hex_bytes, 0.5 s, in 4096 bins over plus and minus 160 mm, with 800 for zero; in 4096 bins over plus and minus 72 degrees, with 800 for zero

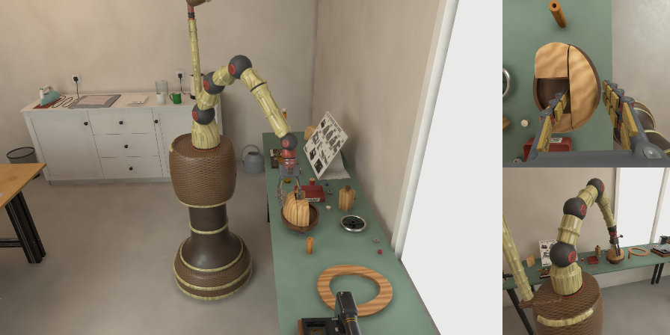R 150 947 1408, 0 97 -24, -100 0 -2, 66. Base. Camera 1083, -1 48 88, 100 3 0

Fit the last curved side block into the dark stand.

75178D4198188037B3546800800800
